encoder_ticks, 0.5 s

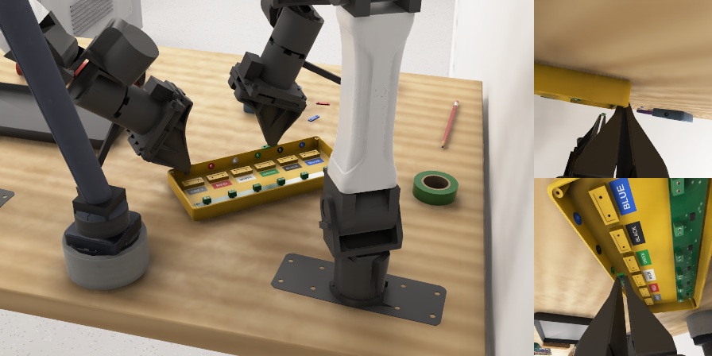R joints 33 2 118 56 67 -93, 287 -117 49, -17 37 -92, -80 -59 -9, 6. L joints 73 -8 149 -10 111 18, 207 -5 24, 55 -56 -62, 71 70 0, 2. Camera -581 -400 556, 80 27 -53, 33 -95 1
2429,2073,3395,2680,2805,988,6,2874,1961,3745,1932,3312,2248,2

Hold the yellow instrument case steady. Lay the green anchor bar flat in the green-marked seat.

2414,2074,3426,2663,2764,837,1,2874,1961,3745,1932,3312,2248,0
